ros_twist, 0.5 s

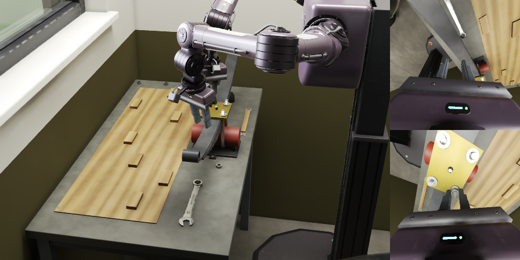R 441 -42 176, 0 0 -100, 87 49 0, 18. L 408 288 254, -13 -20 -97, 83 -56 0, 32. Base. Camera 153 1669 988, 17 -86 -48, -98 -19 -1

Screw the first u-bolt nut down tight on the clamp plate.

right_twist: {linear: {x: -0.001, y: 0.001, z: 0.000}, angular: {x: 0.01, y: 0.00, z: -2.18}}
right_gripper: {position: 0.012}
left_twist: {linear: {x: 0.000, y: 0.000, z: 0.000}, angular: {x: 0.00, y: 0.00, z: 0.00}}
left_gripper: {position: 0.032}
cmd_vel: {linear: {x: 0.000, y: 0.000}, angular: {z: 0.000}}
